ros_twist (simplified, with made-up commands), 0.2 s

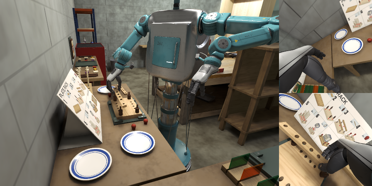R 430 -134 138, -15 6 -99, 92 -35 -16, 19, tips 15 28 124, 24 63 126, 6 61 125. L 401 369 243, 0 0 -100, -100 0 0, 96, tips 15 12 123, 21 -106 124, 4 -106 125. Base. Camera 1000 613 516, -67 -63 -39, -69 72 1

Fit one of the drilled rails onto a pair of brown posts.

right_twist: {linear: {x: 0.056, y: 0.087, z: -0.044}, angular: {x: 0.01, y: 0.04, z: -0.52}}
right_gripper: {position: 0.004}
right_thumb: {thumb_x: 0.000, thumb_y: 0.000, thumb_z: 0.000}
right_index: {index_x: 0.000, index_y: 0.000, index_z: 0.000}
right_middle: {middle_x: 0.000, middle_y: 0.000, middle_z: 0.000}
left_twist: {linear: {x: 0.000, y: 0.000, z: 0.000}, angular: {x: 0.00, y: 0.00, z: 0.00}}
left_gripper: {position: 0.096}
left_thumb: {thumb_x: 0.000, thumb_y: 0.000, thumb_z: 0.000}
left_index: {index_x: 0.000, index_y: 0.000, index_z: 0.000}
left_middle: {middle_x: 0.000, middle_y: 0.000, middle_z: 0.000}
cmd_vel: {linear: {x: 0.000, y: 0.000}, angular: {z: 0.00}}
